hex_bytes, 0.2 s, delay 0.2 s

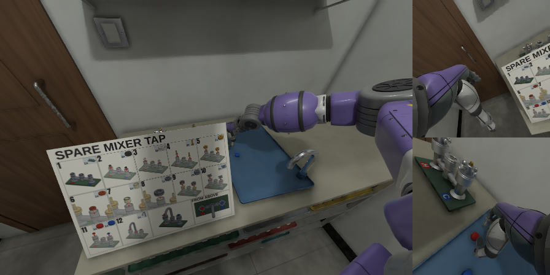R 91 453 484, 0 100 0, -57 0 82, 17, tips 17 25 106, 17 69 108, 6 44 74, -10 40 66. L -396 165 89, 0 100 0, 41 0 -91, 96, tips 15 12 123, 21 -106 124, 4 -106 125, -13 -107 122. Base. Head -24 41. Camera 485, 0 66 76, 100 0 0

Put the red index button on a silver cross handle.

80F7F08A7800800800D1B800800800800800800800800800800800800800800800800800800000800800800800800800800800800800800800800800800800800
